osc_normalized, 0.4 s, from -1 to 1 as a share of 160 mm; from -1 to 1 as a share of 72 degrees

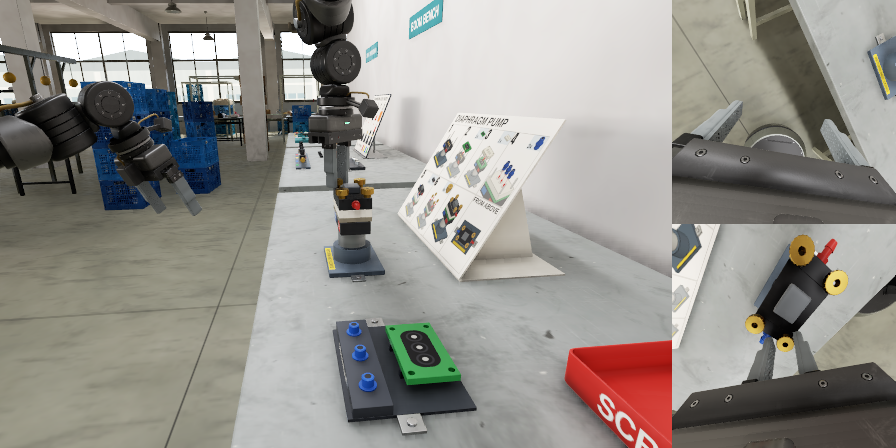R 620 -86 154, 0 0 -100, -100 2 0, 27. L 427 157 111, 40 -11 -91, -3 -99 11, 110. Base. Camera -7 -512 298, 79 54 -29, 56 -83 -2

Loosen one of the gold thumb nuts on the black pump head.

[0.003, -0.003, -0.002, 0.001, 0.000, -0.718, 0.51, 0.000, 0.000, 0.000, 0.000, 0.000, 0.000, -1.00, 0.000, 0.000, 0.000]
